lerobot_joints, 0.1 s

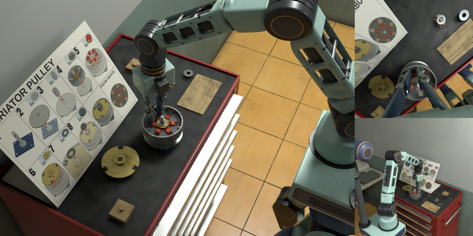R joints -29 30 -22 99 14 54 31, 520 111 79, 0 1 -100, -48 -88 -1, 17. Torso joints 427. Base. Camera 89 809 1085, 29 -55 -78, -89 -46 0
{"j1.pos": -29.2, "j2.pos": 30.1, "j3.pos": -21.9, "j4.pos": 98.5, "j5.pos": 13.8, "j6.pos": 53.9, "j7.pos": 30.5, "grip.pos": 12, "t1.pos": 427.3, "forward.pos": 0.0, "left.pos": 0.0, "turn_left.pos": 0.0}

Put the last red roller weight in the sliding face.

{"j1.pos": -29.3, "j2.pos": 29.6, "j3.pos": -22.0, "j4.pos": 98.3, "j5.pos": 13.5, "j6.pos": 54.6, "j7.pos": 30.7, "grip.pos": 20, "t1.pos": 427.4, "forward.pos": -0.1, "left.pos": 0.2, "turn_left.pos": 0.0}
